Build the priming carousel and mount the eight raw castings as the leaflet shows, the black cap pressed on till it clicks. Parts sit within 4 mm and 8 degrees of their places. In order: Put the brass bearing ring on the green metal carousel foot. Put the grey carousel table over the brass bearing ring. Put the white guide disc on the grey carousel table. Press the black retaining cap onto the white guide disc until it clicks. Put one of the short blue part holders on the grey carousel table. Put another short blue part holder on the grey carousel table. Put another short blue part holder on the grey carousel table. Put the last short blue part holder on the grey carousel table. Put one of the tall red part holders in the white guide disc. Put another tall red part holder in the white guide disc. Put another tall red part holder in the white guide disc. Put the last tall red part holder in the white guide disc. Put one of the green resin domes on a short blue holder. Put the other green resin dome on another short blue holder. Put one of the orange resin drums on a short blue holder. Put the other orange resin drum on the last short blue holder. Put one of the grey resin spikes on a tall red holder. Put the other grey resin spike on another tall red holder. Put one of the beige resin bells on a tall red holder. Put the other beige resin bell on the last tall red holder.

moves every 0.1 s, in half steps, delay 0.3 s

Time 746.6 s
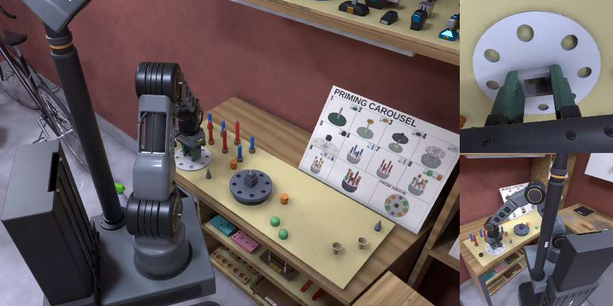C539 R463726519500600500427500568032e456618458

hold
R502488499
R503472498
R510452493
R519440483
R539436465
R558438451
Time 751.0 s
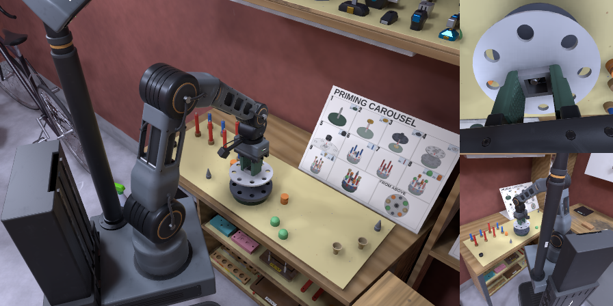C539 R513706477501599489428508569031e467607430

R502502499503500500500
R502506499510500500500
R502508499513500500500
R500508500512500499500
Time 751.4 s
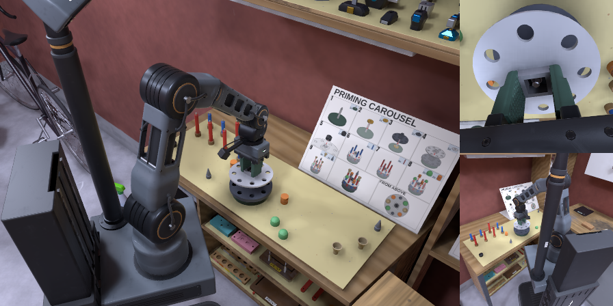C539 R513706476501599490428508569031e467607430

R500510500509500498500
R500508500
R500506500
hold
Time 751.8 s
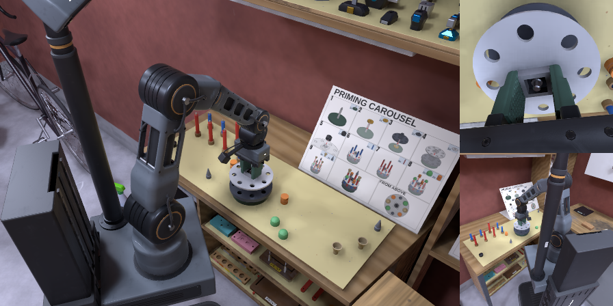C539 R513708476500600497428502569031e467607429

hold
R500500500
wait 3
R500500500500500500510
hold
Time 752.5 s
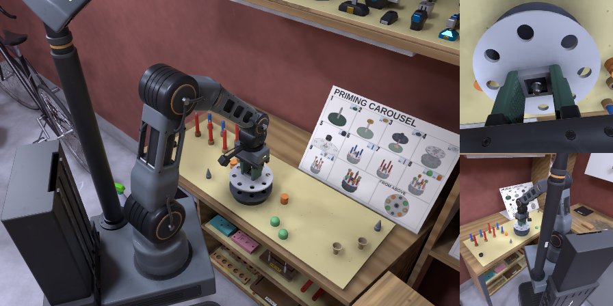C539 R513709476501600499428501569031e467607429

hold
hold
hold
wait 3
R500484500
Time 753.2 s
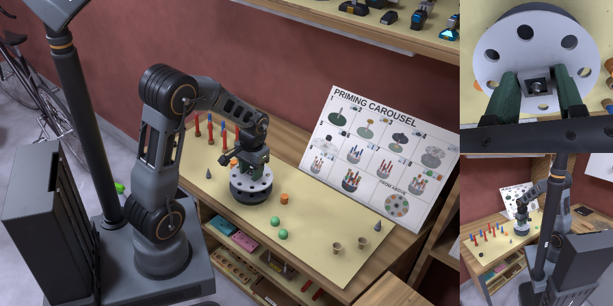C539 R513709476501600499428501569041e467607429

R497466502
R485452514
R471450527500500500503
R450466546
R430490561
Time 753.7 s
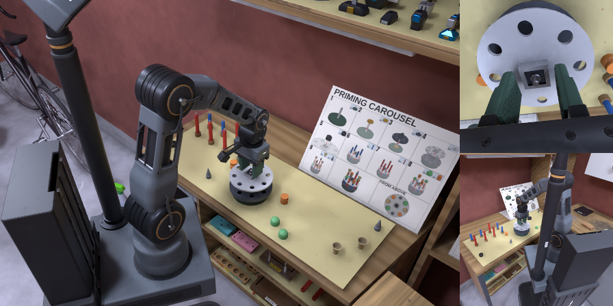C539 R513704477501600499428501569041e465606427

R425510570
R425522570
R425530570
R424530568
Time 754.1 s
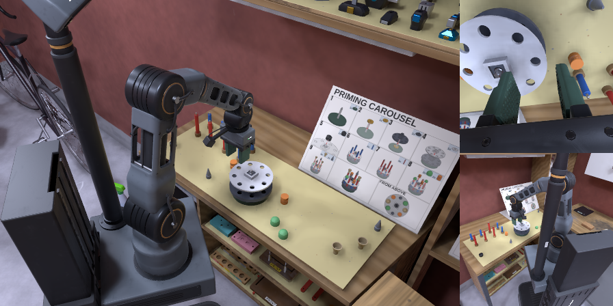C539 R501699487501600499428501569044e461605426

R422530569
R423530571
R425530570
R425530570
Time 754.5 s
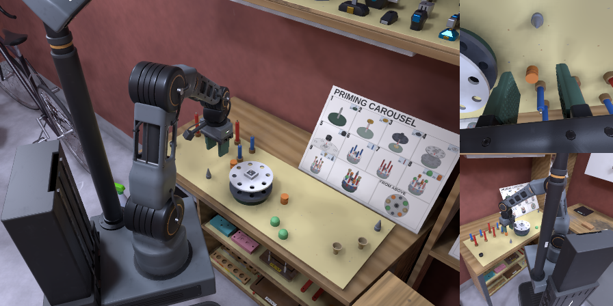C539 R485705502501600499428501569044e460607435

R423530571
R423530571
R424530568
R425530567
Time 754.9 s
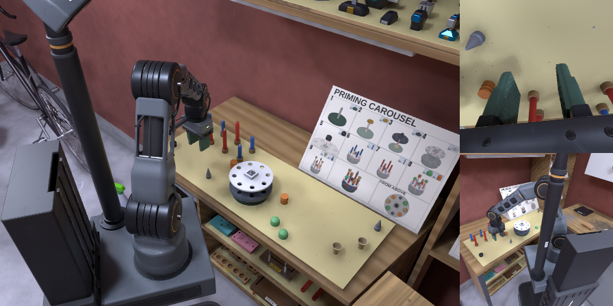C539 R468711516501600499428501569044e458611447

R435526560
R448522550
R464516535
R476510521
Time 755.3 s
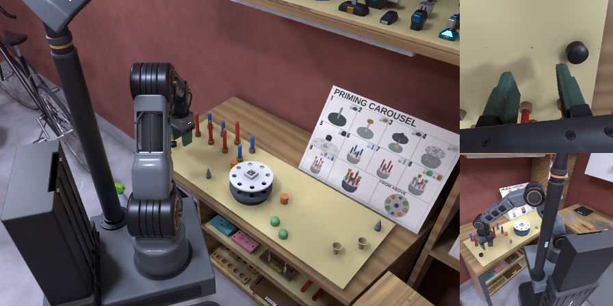C539 R452717530501600499428501569044e452619459

R487506510
R495502504
R501500502501500502500
hold
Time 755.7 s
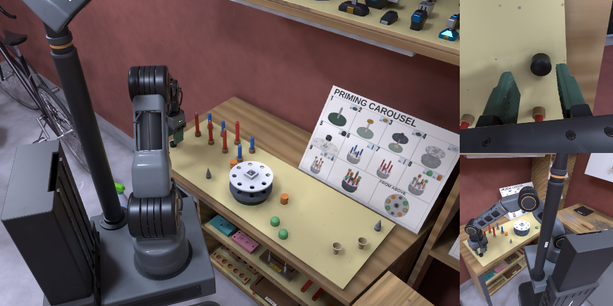C539 R445720537500600499428501569044e449624466

hold
R497510500
R496520501
R496528501
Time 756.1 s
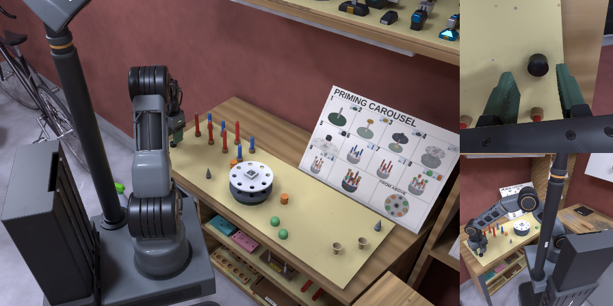C539 R445720537500600500428500569044e449624466

R498528501502500499500
R499524498
R499516498
R500508500
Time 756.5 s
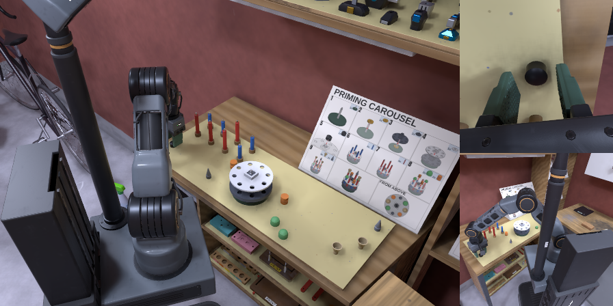C539 R444724537500600500428500569044e448626467

hold
hold
R500498500500500500467
hold
